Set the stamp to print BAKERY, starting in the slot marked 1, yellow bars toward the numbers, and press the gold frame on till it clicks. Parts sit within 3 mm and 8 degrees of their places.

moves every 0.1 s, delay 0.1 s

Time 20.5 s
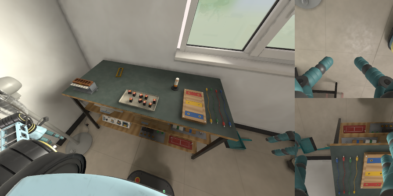C547 R610571268500600500405500530112t519434631i519566631m481566631r481434631e617524193 L342654307500600500598500479112t519592615i519408615m481476631r481524631e397596254 E517548

hold
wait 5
L500500500
R500502499 L500502500
R500505499e500505500 L500505500e500506501
R500509499e500509500 L501508500e500510500
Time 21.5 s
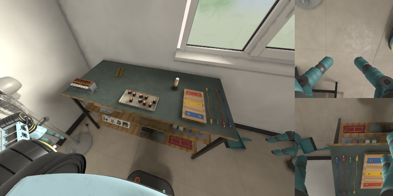C547 R610572268500600500405500530112t519434631i519566631m481566631r481434631e617524193 L342654308500600499598500479112t519592615i519408615m481476631r481524631e397596255 E517548

R501513499e500514500 L501512500e500515500
R501516499e500517500 L500515499e500517500
R500520499e500521500 L500520499e500521500
R500523499e500523500 L500523499e500523500
R500527500e500524500 L500527500e500524500
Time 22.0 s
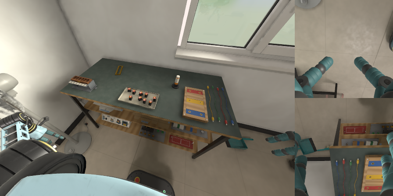C547 R610572268500600500405500530112t519434631i519566631m481566631r481434631e617523192 L342654308500600499598500480112t519592615i519408615m481476631r481524631e397595255 E517548

R500530500e500525500 L500530500e500525501
R500529499e500526500 L500529500e500526500
R500527499e500527500 L500527499e500526500
R501526499e500526500 L500525499e500526500
R501525499e500525500 L500524499e500526500
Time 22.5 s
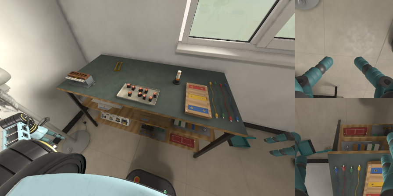C547 R610573268500600500405500530112t519434631i519566631m481566631r481434631e617523193 L342655308500600499598500480112t519592615i519408615m481476631r481524631e397595255 E517548

R500525499e500525500 L500524499e500526500
R500525499e500526500 L500525499e500526500
R500526499e500526500 L500526499e500526500
R500526499e500526500 L501526500e500526500
R500525499e500525500 L501524500e500525500
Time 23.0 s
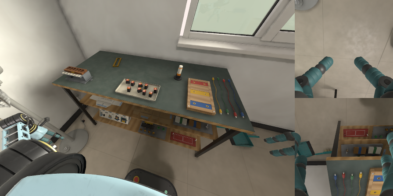C547 R610573268500600500405500530112t519434631i519566631m481566631r481434631e617524192 L342655308500600499598500480112t519592615i519408615m481476631r481524631e398596255 E517548

R500523500e500525500 L500523500e500524500
R501525500e500525500 L500524499e500524500
R501525499e500524500 L500524499e500524500
R500524499e500524500 L500524499e500524500
R500523499e500524500 L500523500e500524500
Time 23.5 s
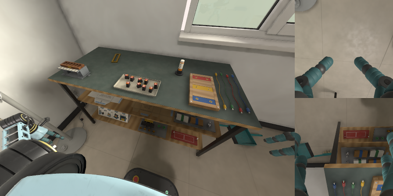C547 R610573268500600500405500530112t519434631i519566631m481566631r481434631e617524192 L342656308500600499598500480112t519592615i519408615m481476631r481524631e398596255 E517548

R500523499e500524500 L500523500e500525500
R500524499e500525500 L500523500e500525500
R500525499e500525500 L500525499e500525500
R500525500e500525500 L500525499e500525500
R500524500e500525500 L500524499e500525500
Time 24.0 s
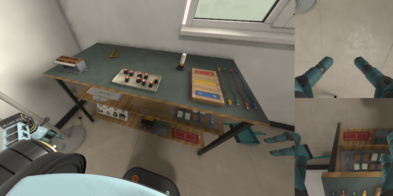C547 R610573268500600500405500530112t519434631i519566631m481566631r481434631e617523192 L342656308500600499598500480112t519592615i519408615m481476631r481524631e398595255 E517548

R500525499e500525500 L500525500e500525500
R500525499e500525500 L500524500e500525500
R501526499e500525500 L501525500e500525500
R501524499e500525500 L500523500e500525499
R500524499e500525500 L500524499e500525499
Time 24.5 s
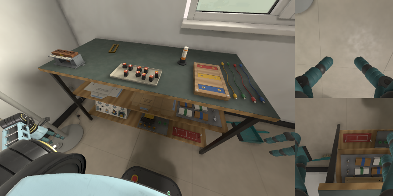C547 R610573268500600500405500530112t519434631i519566631m481566631r481434631e617524192 L342655308500600499598500479112t519592615i519408615m481476631r481524631e398596255 E517548

R500524500e500525500 L500524499e500525500
R500525500e500525500 L500525499e500525500
R500525500e500525500 L500525500e500525500
R500525499e500525500 L500525500e500525500
R500524499e500525500 L500524500e500525500
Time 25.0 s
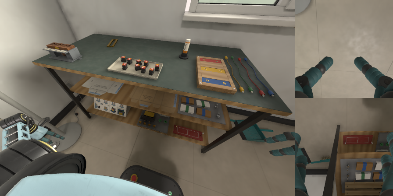C547 R610573268500600500405500530112t519434631i519566631m481566631r481434631e617524193 L342655308500600499598500480112t519592615i519408615m481476631r481524631e397596255 E517548

R500525499e500525500 L500525500e500525500
R500525499e500525500 L500524500e500525500
R500525499e500525500 L500524500e500525500
R501524500e500525500 L500524499e500525500
R501524500e500525500 L500524499e500525500
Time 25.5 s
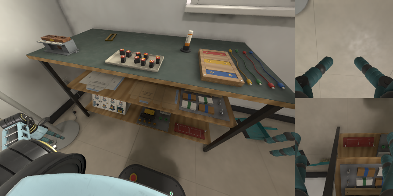C547 R610573268500600500405500530112t519434631i519566631m481566631r481434631e617524193 L342655308500600499598500480112t519592615i519408615m481476631r481524631e397596255 E517548

R500523500e500525500 L501523499e500525499
R500521499e500525500 L501520500e500525499
R500517499e500522500 L500516500e500522499
R500513499e500517500 L500512500e500517500
R500509499e500510500 L500508500e500510500
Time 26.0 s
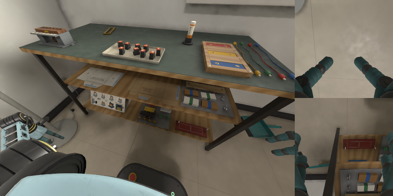C547 R610571268500600500405500530112t519434631i519566631m481566631r481434631e617524193 L342654308500600499598500480112t519592615i519408615m481476631r481524631e397596255 E517548

L500505500e500505500
hold
R500501500
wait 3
R500501499
R500503499 L500503500
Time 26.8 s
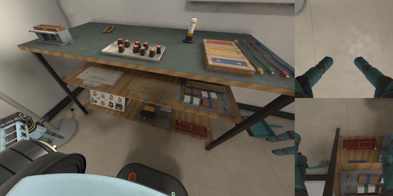C547 R610571268500600500405500530112t519434631i519566631m481566631r481434631e617524193 L342654308500600499598500479112t519592615i519408615m481476631r481524631e397596255 E517548

R500507499e500506500 L500507500e500507500
R500512500e500513500 L500512499e500513500
R500518500e500519500 L500517499e500519499
R501522499e500522500 L500521500e500522500
R501526499e500524499 L500526500e500524500
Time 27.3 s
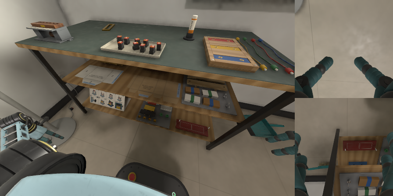C547 R610572268500600500405500530112t519434631i519566631m481566631r481434631e617524193 L342654308500600499598500480112t519592615i519408615m481476631r481524631e397596255 E517548

R500530499e500525499 L500530500e501525501
R500528500e500525500 L500528500e501525500
R500527500e500525500 L500526500e500525500
R500525500e500525500 L500524499e500525499
R500525499e500525500 L500525499e500525500
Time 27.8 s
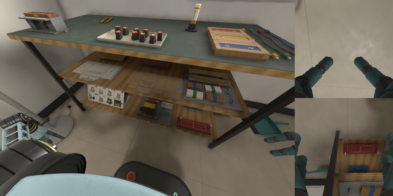C547 R610573268500600500405500530112t519434631i519566631m481566631r481434631e617524193 L342655308500600499598500479112t519592615i519408615m481476631r481524631e397596255 E517548

R500525499e500525500 L500525499e501525500
R500524499e500524500 L500524500e500525500
R500525500e500525500 L500524500e500525500
R500526500e500525500 L500525500e500525500
R500525500e500525500 L500525500e500525500
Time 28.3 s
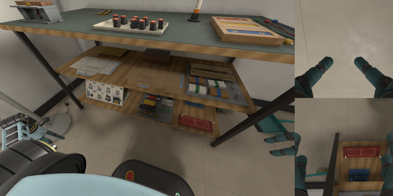C547 R610573268500600500405500530112t519434631i519566631m481566631r481434631e617524193 L342655308500600499598500480112t519592615i519408615m481476631r481524631e397596255 E517548

R500525499e500525500 L500525500e500525500
R501524499e500525500 L500524500e500525500
R501524499e500525500 L500523500e500525499
R500524500e500525500 L500524500e500525499
R500525500e500525500 L500525500e500526500
